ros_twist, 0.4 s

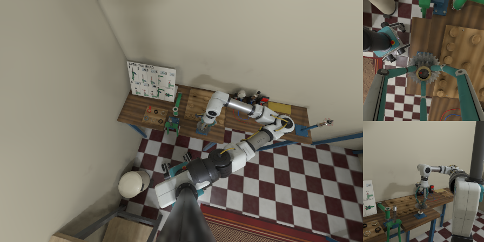R 312 -317 899, 0 0 -100, 51 -86 0, 47, tips 0 -30 199, 26 15 200, -26 14 200. Base. Camera 106 -33 1782, 33 -14 -93, -41 -91 0

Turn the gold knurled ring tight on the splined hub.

twist: {linear: {x: 0.001, y: 0.000, z: -0.001}, angular: {x: 0.00, y: 0.00, z: 2.08}}
gripper: {position: 0.047}
thumb: {thumb_x: 0.000, thumb_y: 0.000, thumb_z: 0.000}
index: {index_x: 0.000, index_y: 0.000, index_z: 0.000}
middle: {middle_x: 0.000, middle_y: 0.000, middle_z: 0.000}
cmd_vel: {linear: {x: 0.000, y: 0.000}, angular: {z: 0.000}}
